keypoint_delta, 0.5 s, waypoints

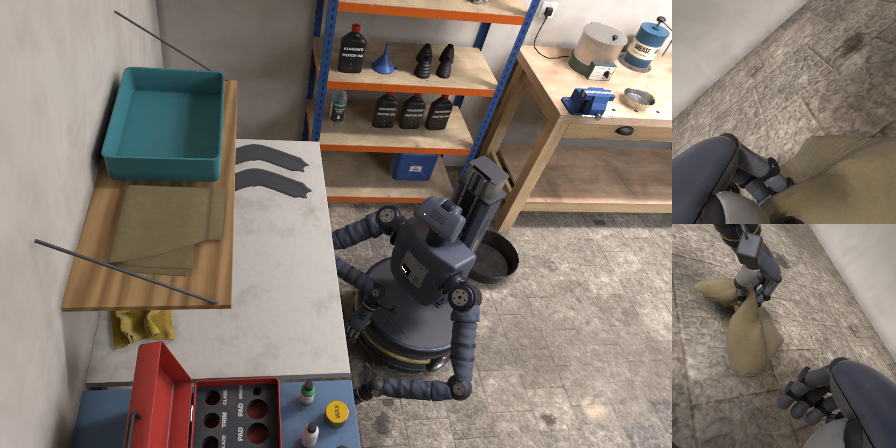R 358 1977 1198, 0 100 -1, -62 0 -79, 59, tips 15 10 124, 21 84 125, 4 84 125, -12 85 122, -27 87 109. L 288 2087 927, -9 100 -1, 99 9 11, 4, tips 17 -38 124, 24 -57 126, 3 -56 125, -13 -54 122, -27 -53 109. Base. Camera 2204, 10 73 68, 99 -13 0

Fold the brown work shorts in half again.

R500500500503500504497500497t500500500i500500500m500500500r500500500l500500500 L515422494497500501506500502t503468484i496520491m501510495r500503499l500501500 B500500500
